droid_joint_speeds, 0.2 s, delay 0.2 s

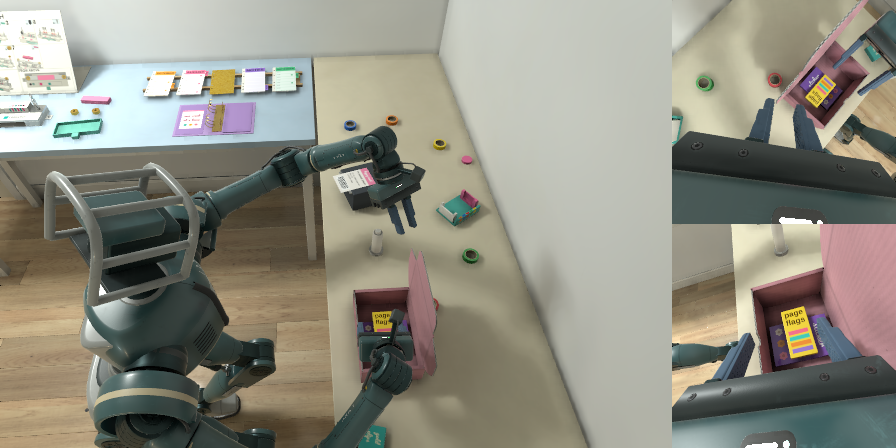R joints 58 24 -35 91 -92 85 -36, 514 -31 111, 5 77 -63, 100 -6 1, 82. L joints 93 32 -53 71 -90 95 -21, 590 158 249, 30 -47 -83, -87 -49 -3, 26. Torso joints 244. Base. Camera 373 -520 1090, 5 64 -77, 100 -8 0

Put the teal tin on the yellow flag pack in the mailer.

[-0.33, 0.53, 0.37, 0.26, 0.25, 0.06, -0.07, 0.25, 0.00, 0.00, 0.00, 0.00, 0.00, 0.00, 0.00, 0.76, 0.002, 0.000, 0.000, 0.00]
